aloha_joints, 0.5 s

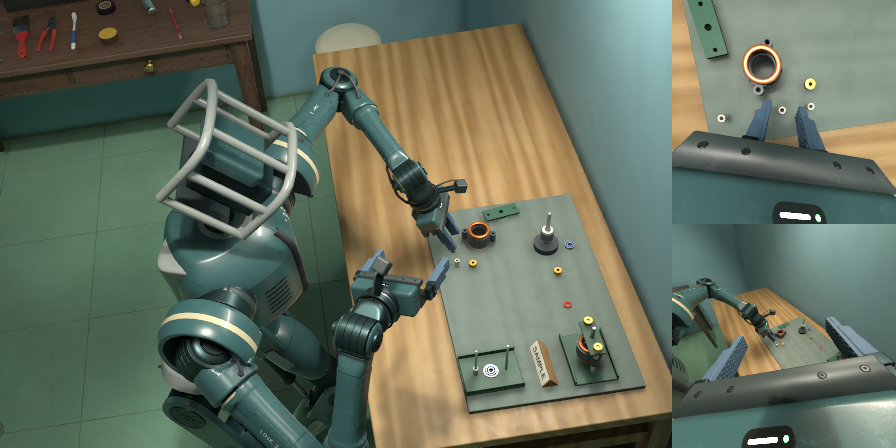R joints 60 28 -14 123 -86 78 -11, 385 -50 432, 22 94 -25, 96 -17 21, 110. L joints 42 81 -58 131 -127 68 55, 400 323 62, 43 2 -90, 1 -100 -1, 35. Torso joints 359. Base. Camera 596 -992 1635, -22 63 -75, 97 23 -10
[0.740, 1.414, -1.021, 2.295, -2.218, 1.181, 0.968, 0.31, 1.053, 0.497, -0.249, 2.148, -1.500, 1.364, -0.186, 1.00, 0.359, 0.000, 0.000, 0.000]

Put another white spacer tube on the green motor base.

[0.677, 1.395, -1.060, 2.274, -2.324, 1.126, 1.016, 0.22, 1.052, 0.497, -0.249, 2.148, -1.499, 1.364, -0.187, 1.00, 0.359, 0.000, 0.000, 0.000]
